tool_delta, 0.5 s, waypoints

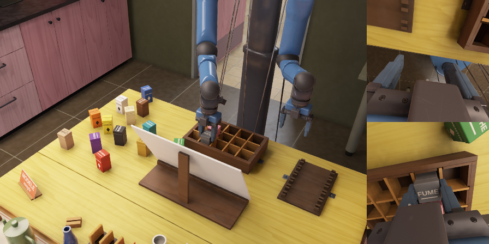R 102 990 1237, 0 100 0, -84 0 54, 47. L 456 947 1230, 0 100 0, -84 0 54, 94. Base. Camera 1074, 0 60 80, 100 0 0

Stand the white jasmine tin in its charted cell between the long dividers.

R500500478500500500500 L500500500 B500500500
